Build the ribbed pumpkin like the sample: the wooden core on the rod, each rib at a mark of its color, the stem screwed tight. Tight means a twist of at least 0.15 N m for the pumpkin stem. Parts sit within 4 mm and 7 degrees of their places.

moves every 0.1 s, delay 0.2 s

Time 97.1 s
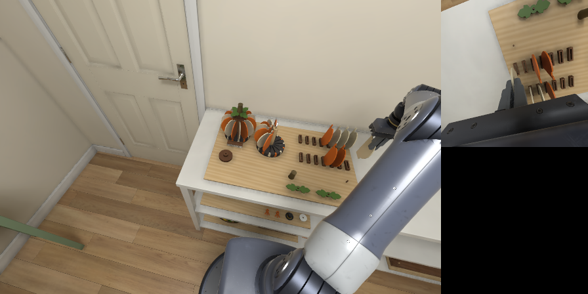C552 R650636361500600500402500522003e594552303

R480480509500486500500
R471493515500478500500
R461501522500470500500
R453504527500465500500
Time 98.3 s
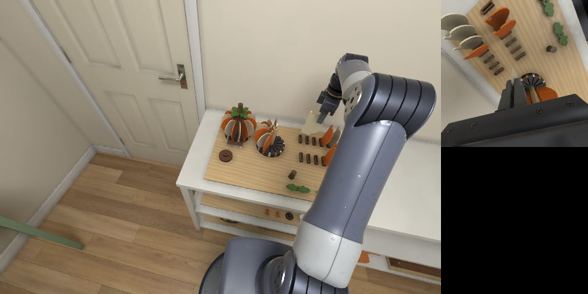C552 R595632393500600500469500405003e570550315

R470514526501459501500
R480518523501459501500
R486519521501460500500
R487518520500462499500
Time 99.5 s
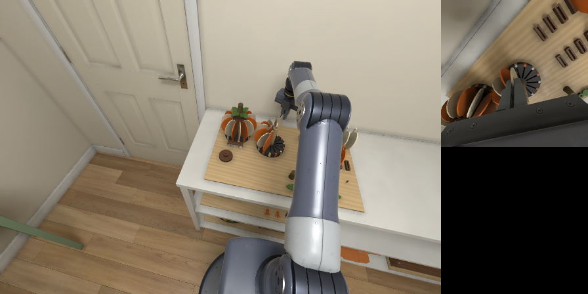C552 R576651413500600500577500437003e562571332

hold
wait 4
R501500498
hold
R501499499
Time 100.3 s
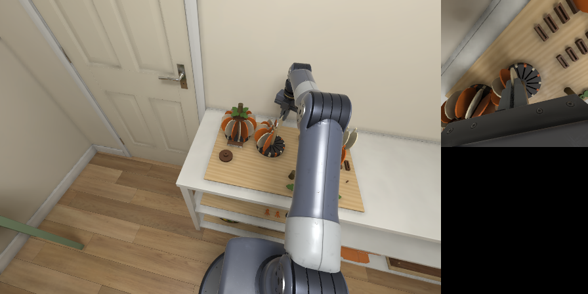C552 R576651413500600500577500437003e562571332

hold
hold
R502500498499500500500
R504502497499501500500
R503504498
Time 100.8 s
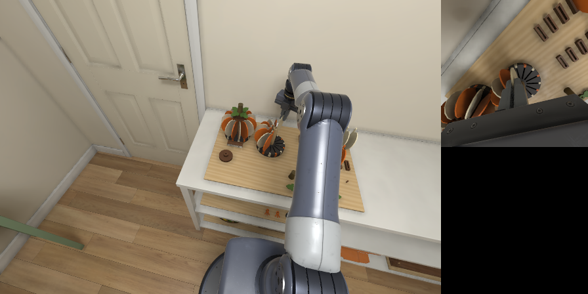C552 R577651413500600500577500437003e562571332

R501504498
R500504499
R500504499
R500505499
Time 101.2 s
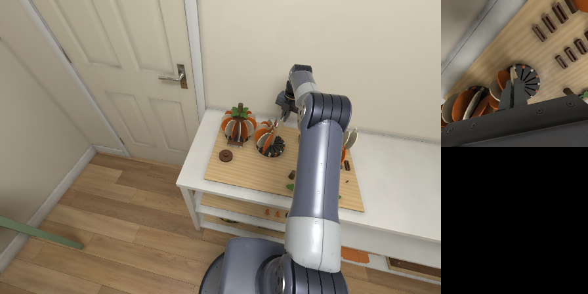C552 R578653412500600499577499436003e563572333

R500505499
R500505499
R500505498
R500505498
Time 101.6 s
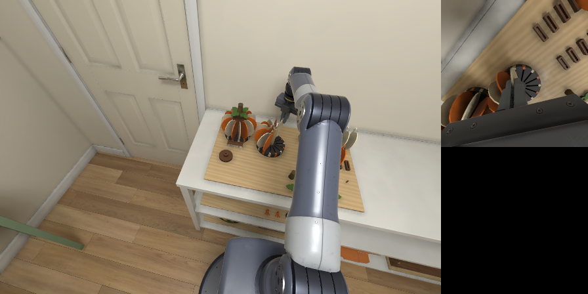C552 R578656412500600499577499436003e563573333

R501504499
R501504499
R500505499
R500505499
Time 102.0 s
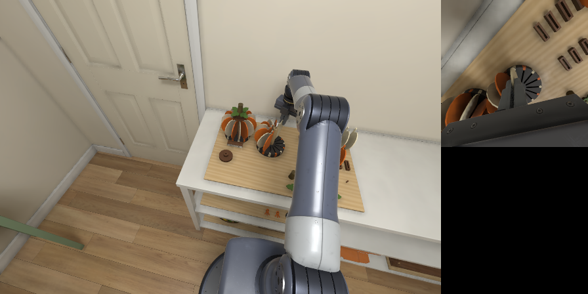C552 R578658412500600499577500436003e563574333

R500505499
R500503499
R500502499
R501502499
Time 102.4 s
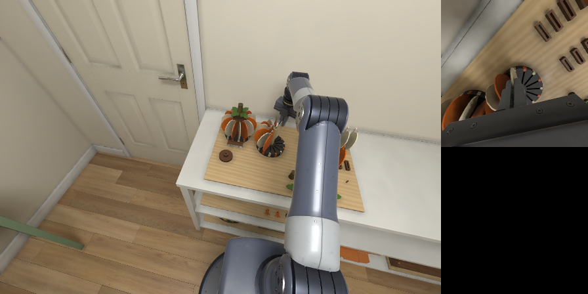C552 R578660412500600499577500436003e563575334

R501502499
hold
hold
R500499499500500500512
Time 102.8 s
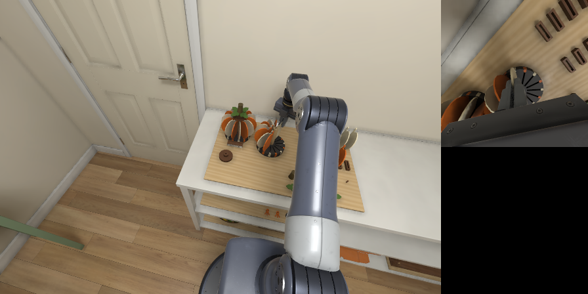C552 R578661412500600499577500436003e563575334

hold
hold
R500498499
R501492499
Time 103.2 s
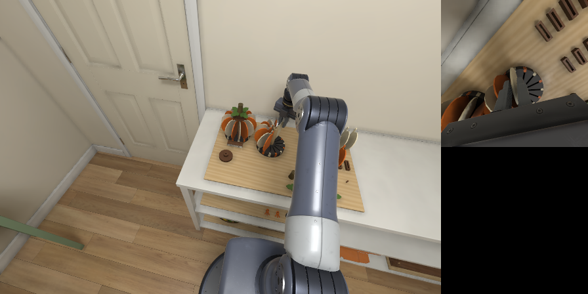C552 R578661412500600499577500436015e563575334

R501485500500500500505
R503477500500501500500
R504474499500503500500
R507480495500510500500
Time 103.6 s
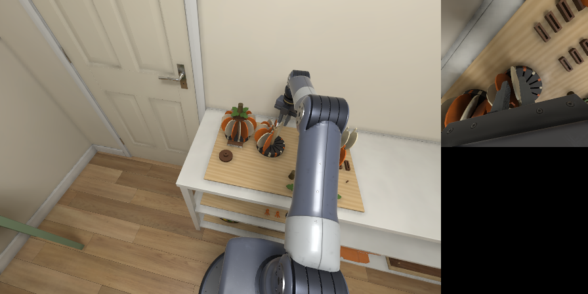C552 R578656412500600499576500436020e563573333

R511490490500517500500
R517498483500526500500
R523500478500534500500
R525500476500539500500
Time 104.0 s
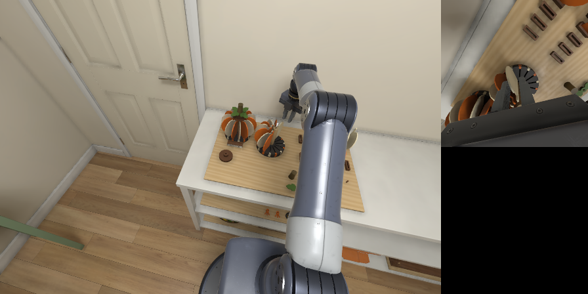C552 R583651409500600499558499419020e565568330

R526501475501541500500
R525501475501541500500
R527501473500543500500
R527501474500543500500
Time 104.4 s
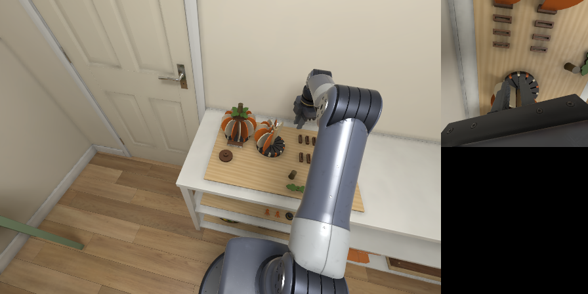C552 R593651399500600500503500400020e570561324

R526501474500542500500
R526501474500542501500
R527501474500542501500
R526501474500543500500
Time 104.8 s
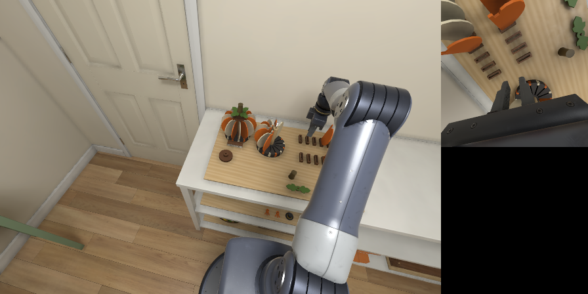C552 R605652388500600500443500418020e575556318

R525501474500542500500
R524501475500540500500
R524501477500538500500
R521500479500534500500
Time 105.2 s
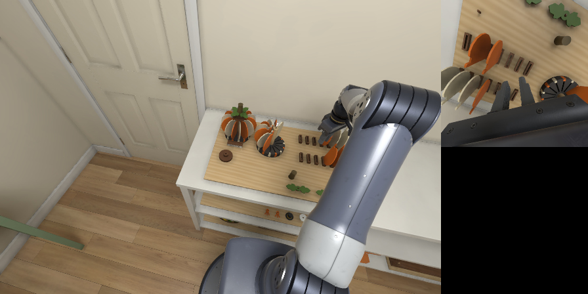C552 R616653377500600501406500467020e580553313

R517500482500528500500
R514500486500522500500
R511500489500517500500
R507500492500512500500
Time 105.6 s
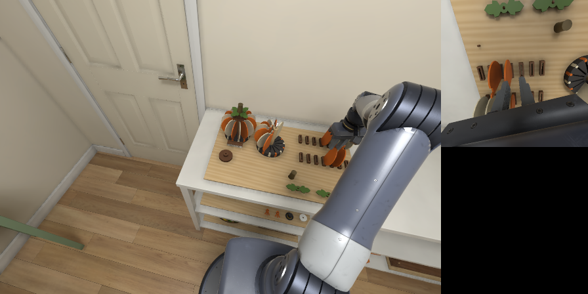C552 R624654370500600500400500510020e584551309

R504499495500507500500
R501499497500503500500
R500499499
hold
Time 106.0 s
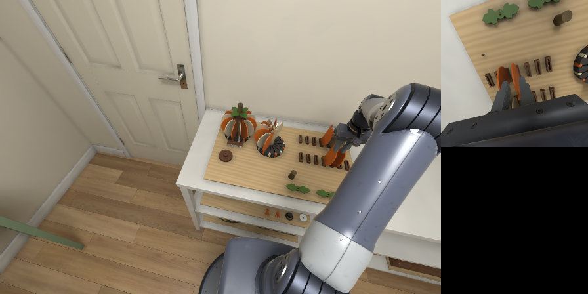C552 R626654368500600500403500522020e585551308

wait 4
R499499499
hold
hold
hold
R500506499
R500513500
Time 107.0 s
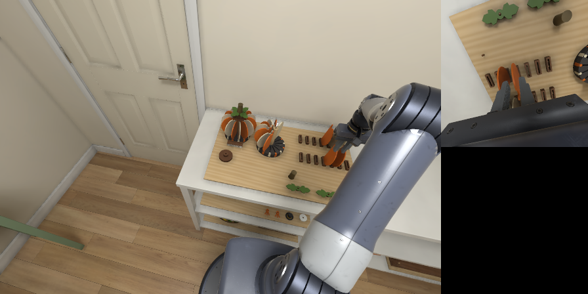C552 R626654368500600500402500522020e585551308

R498520500
R497522501
R497517500
R498510500500500500480
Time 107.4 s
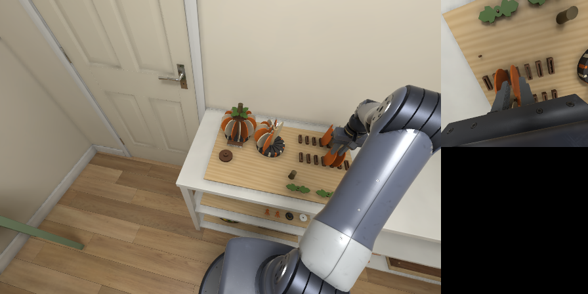C552 R625661368500600500402500522020e587554311

R498504499
R499501499
hold
hold
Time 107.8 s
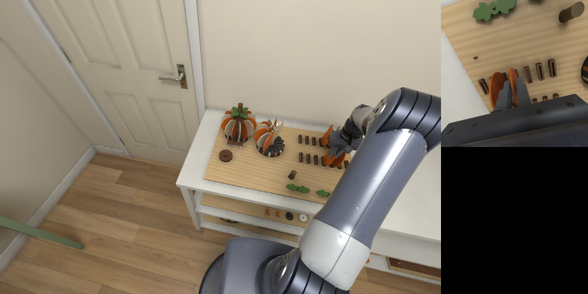C552 R625664368500600500402500522004e587556312

hold
hold
hold
hold
R499493499
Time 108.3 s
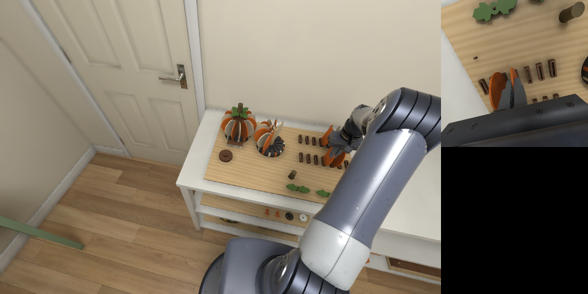C552 R625664368500600500402500522003e587556312

R499485499
R499473499
R499465500500499501500
R496465503500494500500
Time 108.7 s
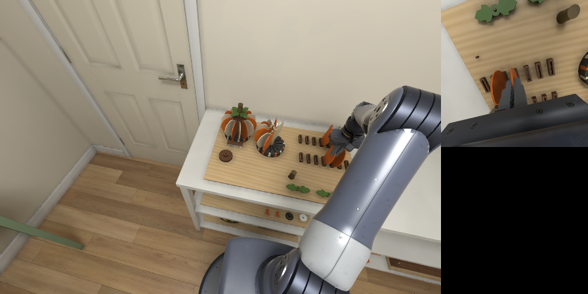C552 R624658368500600500402500522003e585553310

R492473507500487500500
R485484512500477500500
R480494517500469500500
R476499521500463500500
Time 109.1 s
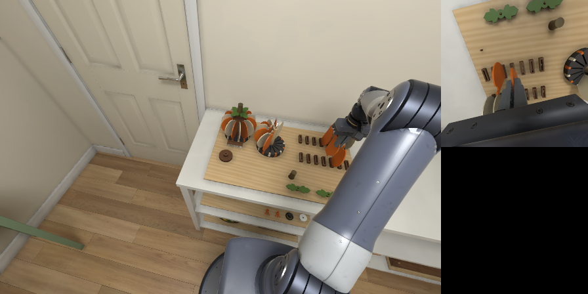C552 R621647372500600500400500503003e582549308

R474500523500460500500
R473499524500458499500
R473499524500458499500
R473498524500457500500
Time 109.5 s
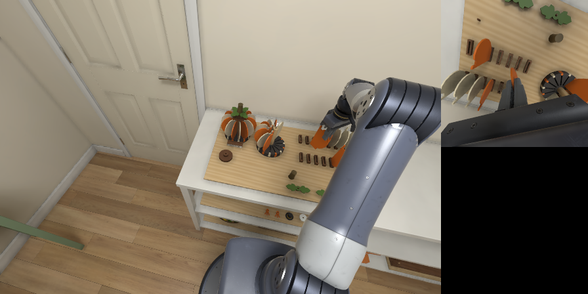C552 R610647381500600500415500447003e577551313

R474499523500458500500
R473499523501458500500
R473499523501458500500
R474499523500460500500
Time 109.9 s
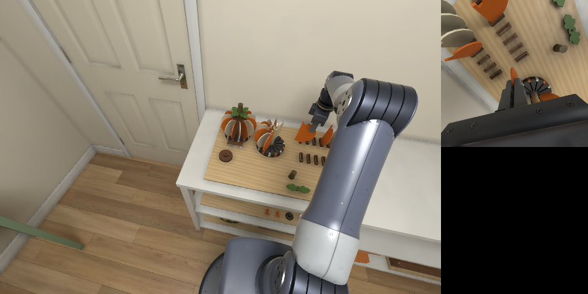C552 R599647392500600500463500407003e572555319

R474499522500463500500
R477500519500468500500
R480500516501472500500
R484503513501478500500
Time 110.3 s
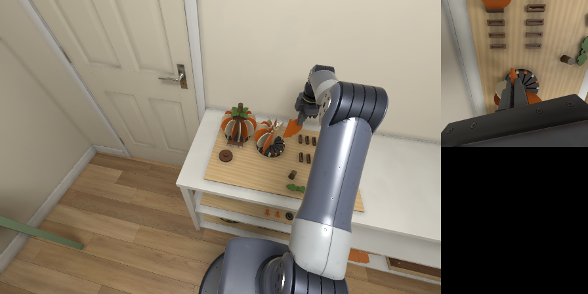C552 R588647402500600499517499401003e567561325

R487507509500485500500
R492509503500492500500
R496508500
R499504499501499500500
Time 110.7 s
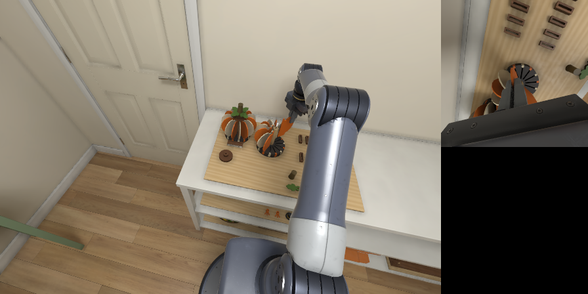C552 R582649406500600499540500409003e565564328

hold
R500499499500500500500
hold
hold
R501501498
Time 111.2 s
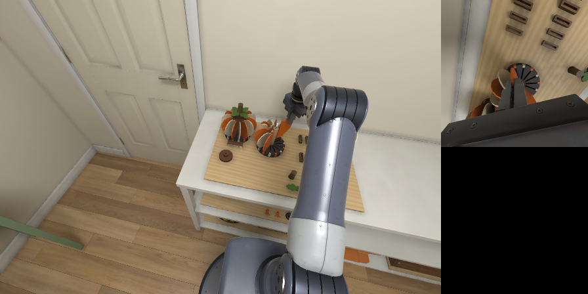C552 R582651406500600500541500409003e564565328

R501504498499500500500
R500505499
R500505499
R500504499
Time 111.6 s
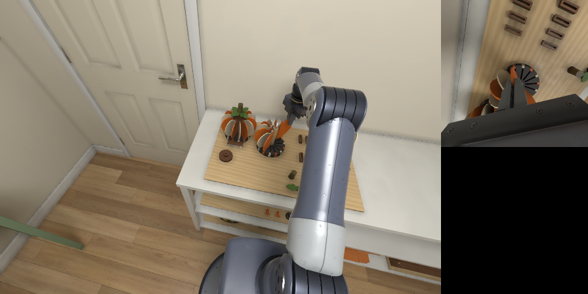C552 R582652406500600499541499409003e565566329

R500505499
R500505499
R500505499
R500505499
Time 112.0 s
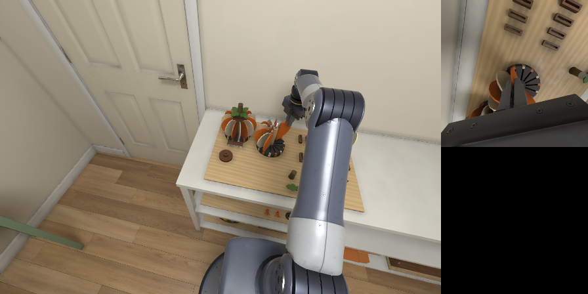C552 R582655406500600499541499409003e565567329

R500505499
R501505499
R501504499
R500505499
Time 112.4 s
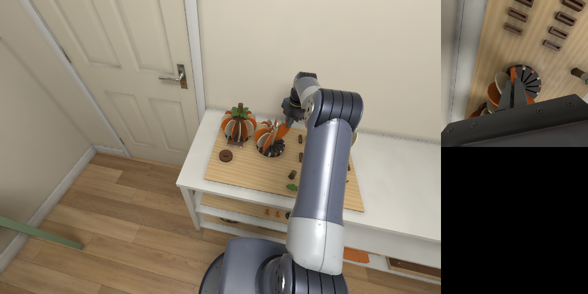C552 R582657406500600499541499409003e565568330

R500505499
R500505498
R500505498
R500504499
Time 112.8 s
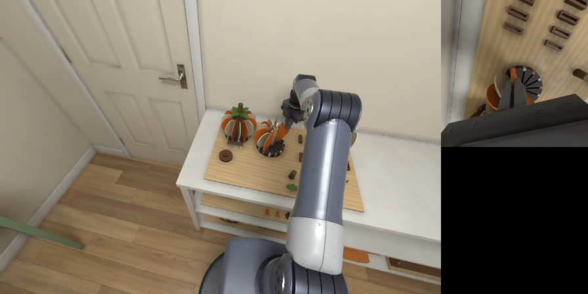C552 R582660406500600499541499409003e565568330

R501503499
R501502499
R500501498
R500501498
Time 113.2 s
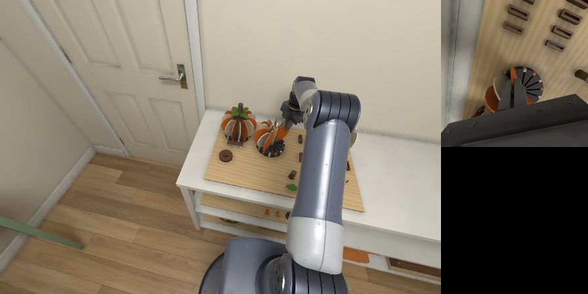C552 R582661406500600499541499409003e565569331

hold
hold
R500500498500500500512
hold
hold
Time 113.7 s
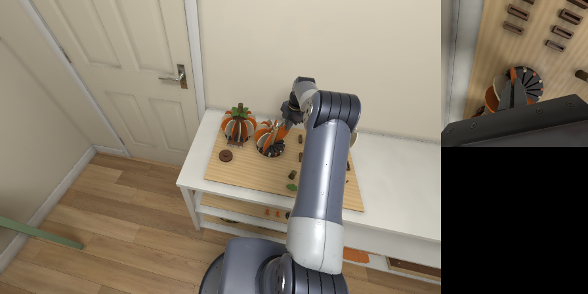C552 R582661406500600500541500409003e565569331

R500497500
R501492500
R502486500
R503478499500501500500
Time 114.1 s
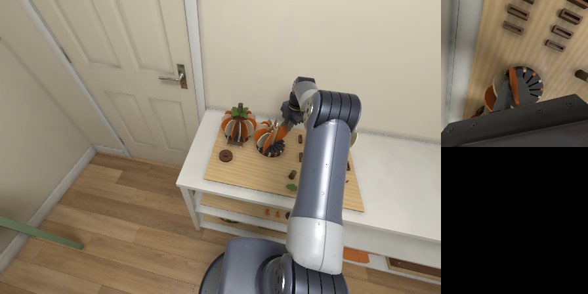C552 R582660406500600499541499409015e565569330

R505474499500503500505
R510480498500508500500
R515490497500515500500
R523497495500524500500
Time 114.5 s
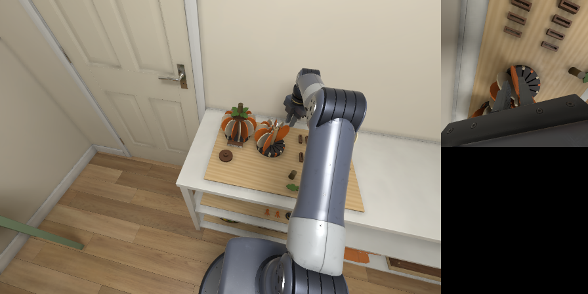C552 R585651406500600499536499407020e566566329

R530500493500532500500
R534501492500537501500
R535501491500539501500
R538501491500541500500
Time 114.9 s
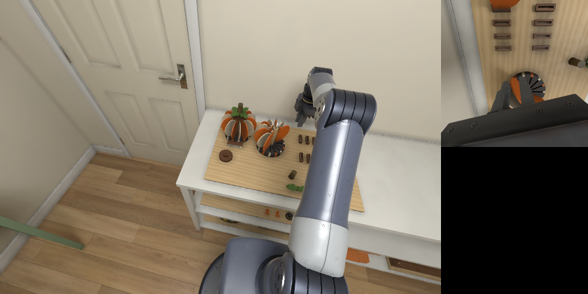C552 R598651403499600499485499401020e572567328

R538501491500541499500
R537502491500541500500
R536502491501540500500
R537501491500541500500
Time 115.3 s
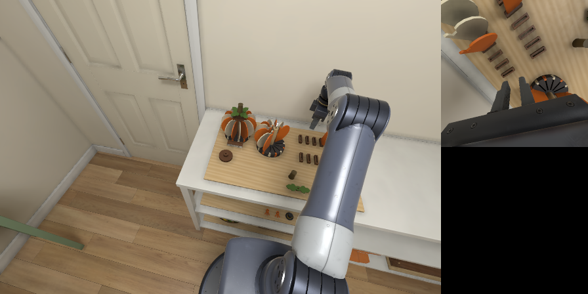C552 R614652400499600500431499428020e580570326

R536501492500540500500
R534502492500538500500
R531501492500535500500
R527500493500530500500
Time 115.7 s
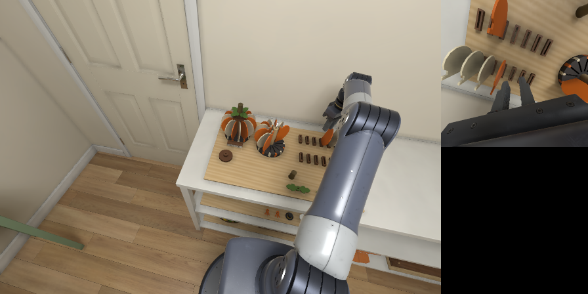C552 R629653397499600500403499478020e588576325

R524501494500526500500
R518500495500520500500
R515500496500516499500
R509500497500511499500
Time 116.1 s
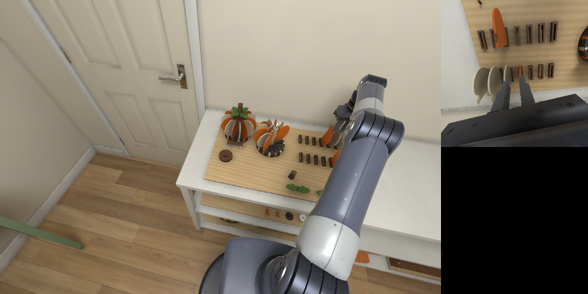C552 R638653395499600500401499511020e594582325

R505500498500507500500
hold
R501499499
hold
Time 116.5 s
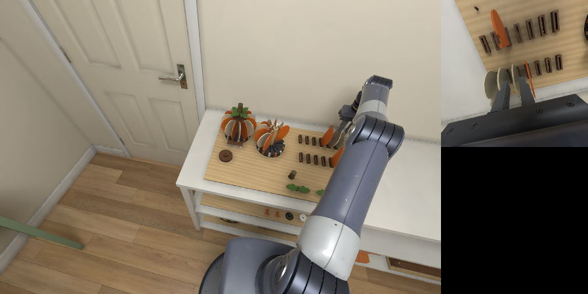C552 R641654394500600500403500522020e595584325

hold
R500505500
R500513501501500500500
R498520501
R497522501
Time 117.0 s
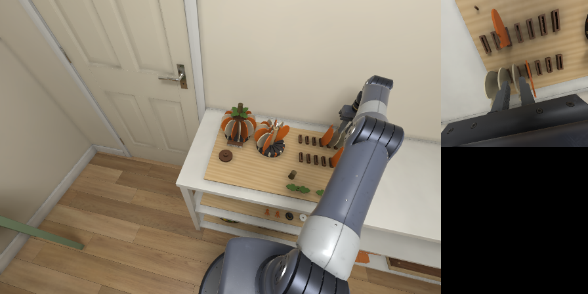C552 R641655395500600500402500522020e595585325

R497516501
R498510501500500499480
R498504500
R498502499500500500500
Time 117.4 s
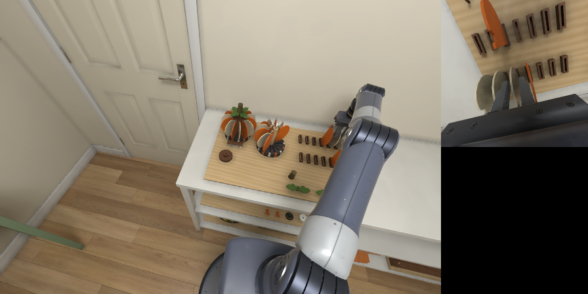C552 R640663395500600500402500522020e595588326

hold
hold
hold
hold
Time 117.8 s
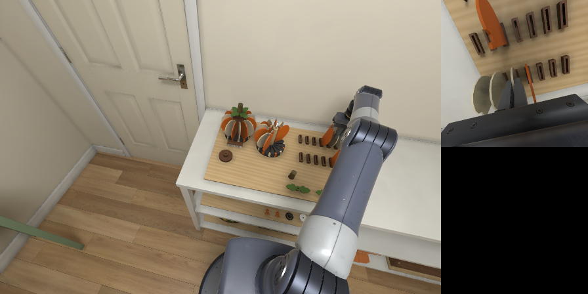C552 R640664396500600500402500522003e595588326

hold
R500498499
R500492499
R500485499
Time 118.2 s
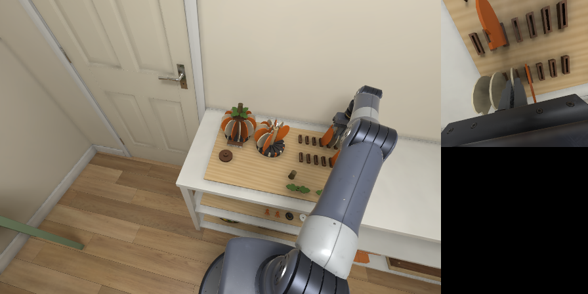C552 R640664396500600500402500522003e595588326

R499478499
R499473499
R499471497
R499469494
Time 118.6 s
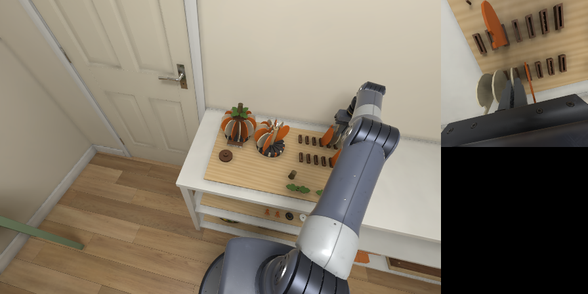C552 R640658396500600500402500522003e594584325

R497460489
R495451487500498500500
R490450488500493500500
R485461491500487500500
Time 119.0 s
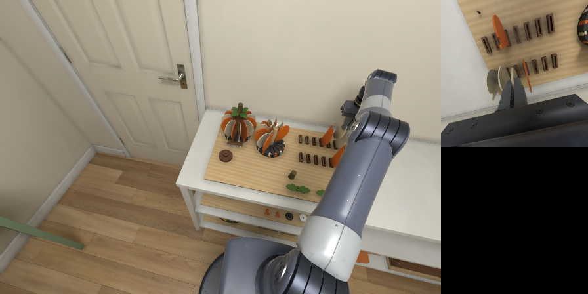C552 R639642393500600500402500522003e592573321

R477477496500478500500
R470493500499470500500
R464507505499463500500
R460514507500459500500
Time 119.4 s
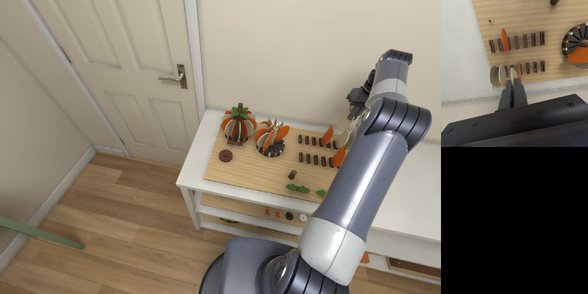C552 R632629390500600501400500497003e587563318

R459516507500457500500
R460516507500457500500
R459516508500457500500
R460516507500458500500
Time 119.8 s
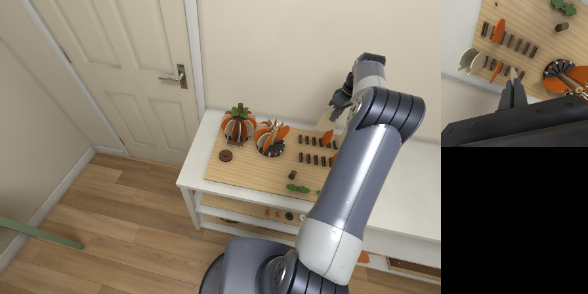C552 R615635393500600500420500440003e578558319

R462515507500460500500
R466514506501464500500
R469512505501470500500
R470511503500477500500
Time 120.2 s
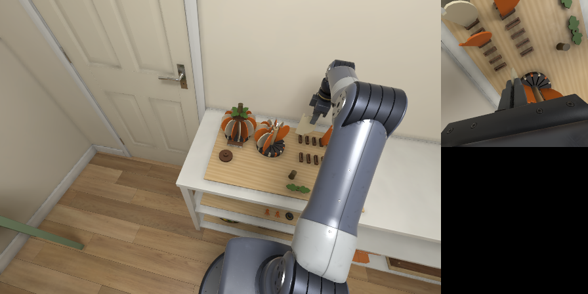C552 R598642397500600499469499405003e571557321

R473511502500487500500
R478512501
R486511499
R494509499
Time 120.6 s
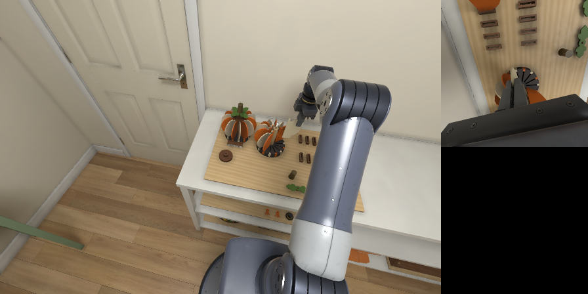C552 R585648398500600500498500400003e566557323

R498505499
hold
hold
hold
